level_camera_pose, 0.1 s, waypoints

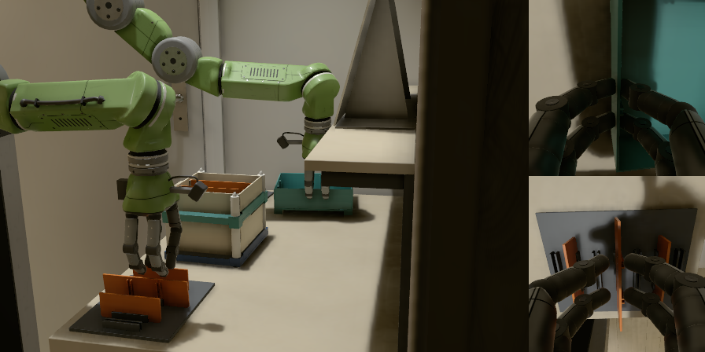R -177 371 907, 0 100 0, -26 0 -97, 13, tips 18 -14 147, 18 15 147, -18 14 146, -18 -14 147. L 115 393 1371, 1 99 13, 14 -13 98, 0, tips 19 6 146, 18 -7 146, -18 -6 146, -18 6 146. Base. Camera 447, -1 25 97, 100 2 0
R456593477500600500474500403013t500500500i500500500m500500500r500500500 L529598593501599513514487598000t500500500i500500500m500500500r500500500 B500500500

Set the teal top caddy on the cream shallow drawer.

R456593477501600500474501403012r500501500 L529597593501599513514487598001t500473483i500534476m500536475r500465475 B501500500
